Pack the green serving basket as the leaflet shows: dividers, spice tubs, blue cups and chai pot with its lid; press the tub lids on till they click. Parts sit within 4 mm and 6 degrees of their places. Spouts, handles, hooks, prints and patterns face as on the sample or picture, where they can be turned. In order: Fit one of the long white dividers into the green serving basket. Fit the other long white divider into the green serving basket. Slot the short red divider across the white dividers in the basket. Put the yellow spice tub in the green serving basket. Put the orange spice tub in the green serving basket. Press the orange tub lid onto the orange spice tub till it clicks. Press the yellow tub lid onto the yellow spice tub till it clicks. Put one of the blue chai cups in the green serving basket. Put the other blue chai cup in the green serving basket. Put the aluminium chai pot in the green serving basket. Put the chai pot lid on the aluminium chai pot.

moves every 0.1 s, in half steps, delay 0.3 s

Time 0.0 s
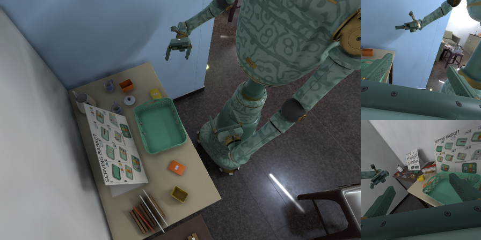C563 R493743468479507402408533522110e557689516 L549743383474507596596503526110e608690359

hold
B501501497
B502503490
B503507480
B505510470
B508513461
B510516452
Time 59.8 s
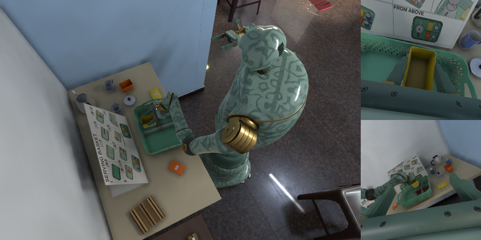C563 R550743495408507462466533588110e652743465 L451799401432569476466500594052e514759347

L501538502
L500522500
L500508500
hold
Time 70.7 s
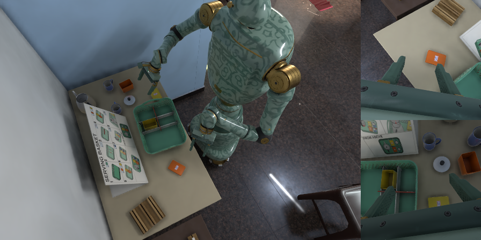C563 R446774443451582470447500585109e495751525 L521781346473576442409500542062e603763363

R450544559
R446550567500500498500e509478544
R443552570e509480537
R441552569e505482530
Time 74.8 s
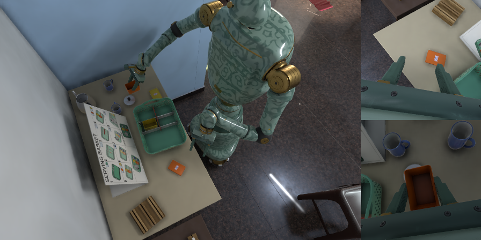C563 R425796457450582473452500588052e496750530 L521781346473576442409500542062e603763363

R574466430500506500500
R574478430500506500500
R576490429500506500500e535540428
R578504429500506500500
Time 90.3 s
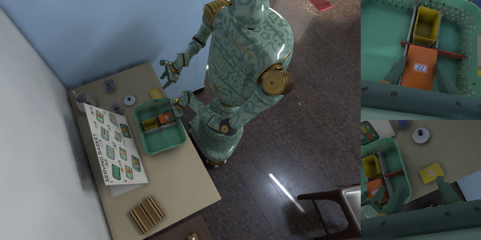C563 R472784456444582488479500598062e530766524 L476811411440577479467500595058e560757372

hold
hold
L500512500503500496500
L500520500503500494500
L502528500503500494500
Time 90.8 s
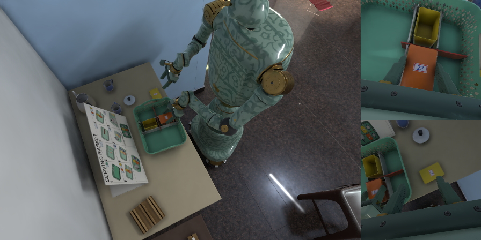C563 R472784456444582488479500598062e530766524 L476812411439577479467500595058e560757372

L502536498
L502540498
L502546498
hold
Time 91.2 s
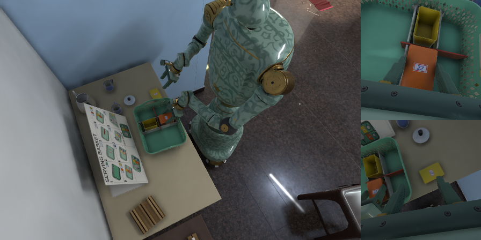C563 R472784456444582488479500598062e530766524 L476812411440577479467500595058e560757372

L502544498
L502530498
L502514498
L502498498
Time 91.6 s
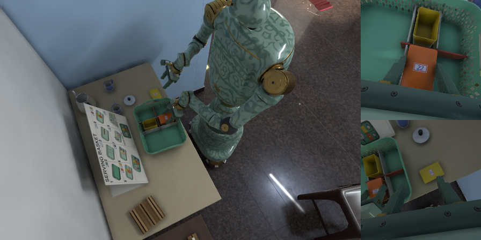C563 R473784456444582488479500598062e530766524 L476812411438576479467500595059e560757373

L502484498
L502478498
L500482502
L497492508
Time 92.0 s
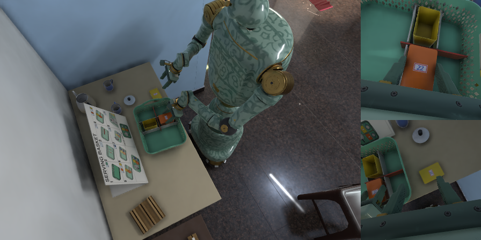C563 R472784456444582488479500598062e530766524 L476812411440578480468500595058e560757372

L496496514
L499498510
L499500506
L500500502
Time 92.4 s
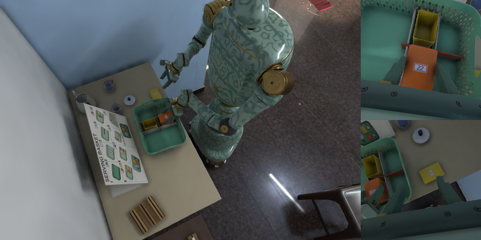C563 R472784456444582488479500598062e530766524 L476809412442579480468499595058e559757372

hold
L500500498
L503506492500500502500
L506512489499498506500
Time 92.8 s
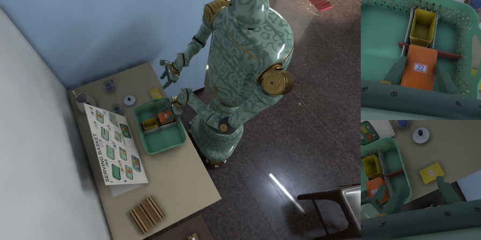C563 R472784456444582488479500598062e530766524 L475809413442579480467500595058e559757373

L505516491
L503516494497500504500
L501510496
L500504498500500500500
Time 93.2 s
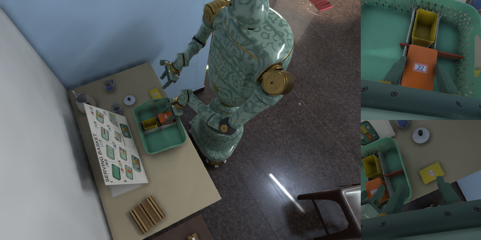C563 R472784456444582488479500598062e530766524 L476810412440578480467499594058e560757372

hold
hold
L500502500500500500510
hold
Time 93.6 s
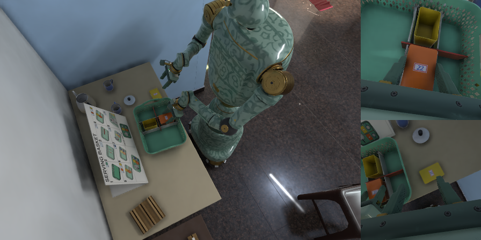C563 R472784456444582488479500598062e530766524 L476812411439577479467499594058e561757372

hold
hold
R497508504500496502540 L508490503
R490522513499490504540 L519476507
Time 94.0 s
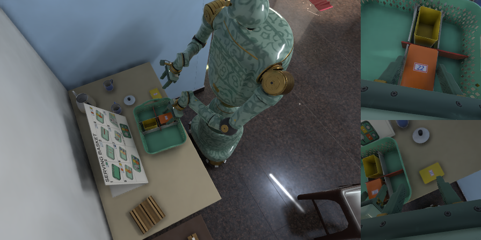C563 R472784456444582488479500598062e530766524 L476813411439577479467499594068e560757372

R483538522497484506540 L526464503
R480548526497480506511 L528458500
R478552527497478508500 L527460479
R478552527497478508500 L523462451
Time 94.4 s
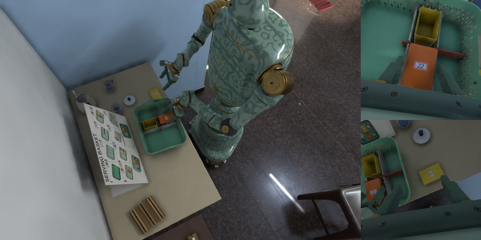C563 R471786457444581486476500597094e528764529 L478810411439577479467499594068e562758371

R481548524497482506500 L518464428
R488538517497488504500 L513464415e524474428
R495526509 L512464409
R499510504500498502500 L512466409
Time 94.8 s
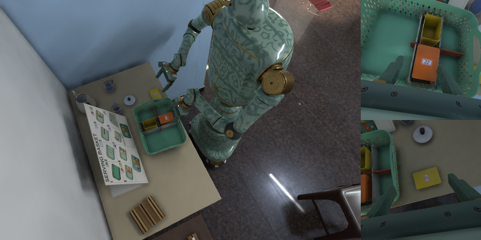C563 R465798464442578475460500592105e522752546 L484801405439577480467499594068e568758361

L512466407
L514466407
R500500500 L512466411
L511468417
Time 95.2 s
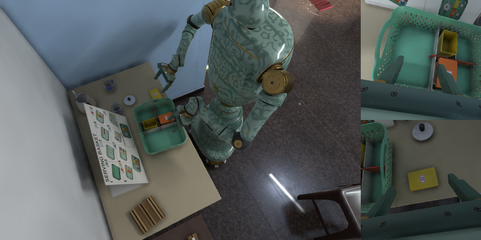C563 R464803465442577472456500590105e522750548 L487794388439577480467499594068e573752349

L509472431
L509480449
L504488468
hold
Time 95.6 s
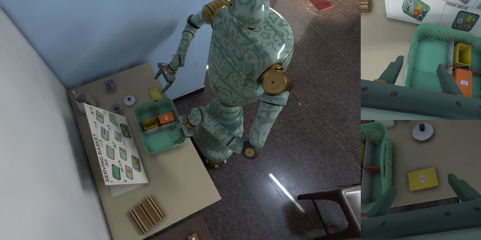C563 R464803465442576472456500590105e522750548 L489787368439577479467499594068e581744336

hold
hold
L502500500
R500502498
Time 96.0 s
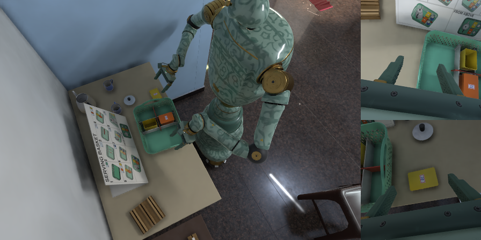C563 R464803465442576472456500590105e522750548 L490784361439577480467499594068e584740332

R497518496
R491536495
R485556492
R480568487498498500500e500524470
R476562485e496522467
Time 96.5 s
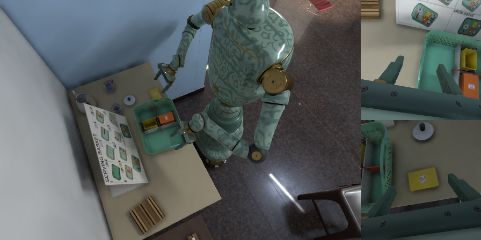C563 R464806465442576472456500590105e522752546 L490784361439577479467499594068e584740332

R476548487e492518469
R479534489
R483524492
R490512497
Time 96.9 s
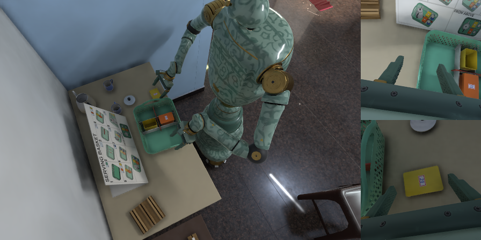C563 R459819462442576471455500590105e521756539 L490784361439577479467499594068e584740332

hold
R502500500
R502500500500500498470
hold
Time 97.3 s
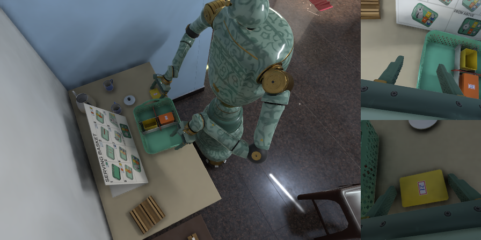C563 R456823460442576471455500590105e520757537 L490784361439577479467499594068e584740332

R500500500500500500500
hold
hold
hold
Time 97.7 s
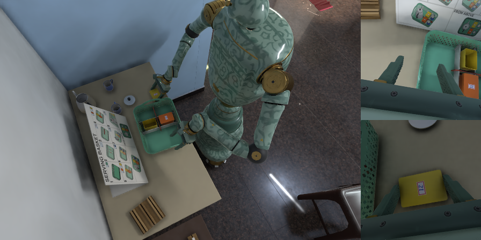C563 R456823460443577471455501590087e519757537 L490784361439577479467499594068e584740332

R500478500
R500454500
R500430500
R500414500500500502500
R497410496497496506500
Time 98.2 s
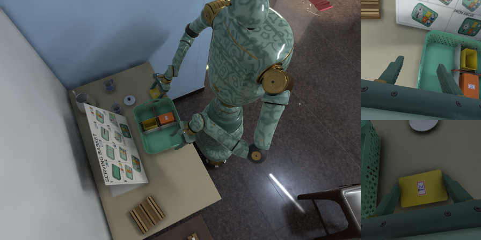C563 R456820460443577471455501590087e519757537 L490784361439577479467499594068e584740332

R495422489494492511500e493482519
R492442483490488517500e502488514
R491464477487484522500
R492476473482480526500
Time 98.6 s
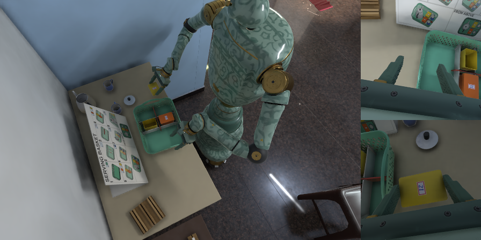C563 R455801459440574468453500588087e516751543 L490784361439577479467499594068e584740332

R492484471480478526500
R492488471480478526500
R494488471480478526500
R494486469479478523500
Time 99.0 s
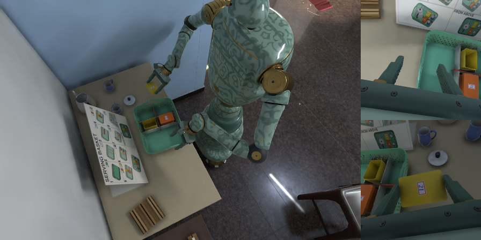C563 R454795455435560454443501582087e517750545 L490784361439577479467499594068e584740332

R494486469479476521500
R496488467479474519500
R497488465480472517500
R497490461480470515500
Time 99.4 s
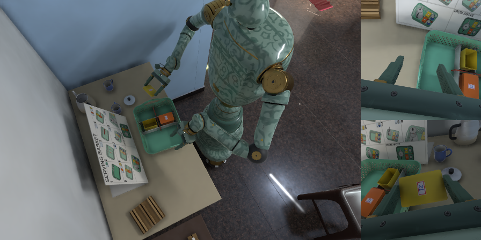C563 R452792448435540436430500571087e520751546 L490784361439577479467499594068e584740332

R497492461482468512500
R497492459485466508500
R498494457491464505500
R498498457498462500500
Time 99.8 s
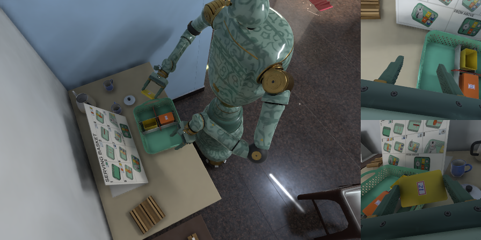C563 R451790439449520416415500552087e522756539 L490784361439577479467499594068e584740332

R497500459506462497500
R499502464515464496500
R498506467521466497500
R498510471525470497500
